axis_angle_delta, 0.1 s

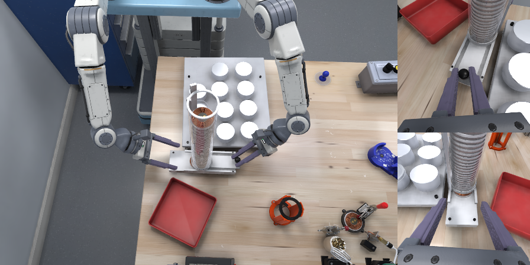R 845 62 73, 4 79 -61, 100 -5 0, 67. L 845 273 54, 31 -64 -70, -90 -43 0, 19. Camera 1132 154 992, -38 -2 -93, -4 100 0

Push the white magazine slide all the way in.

right position: 0.0 0.0 0.0
left position: 0.1 -3.8 0.0; rotation: -0.20 0.38 -0.90 0.3; gripper: 0.0
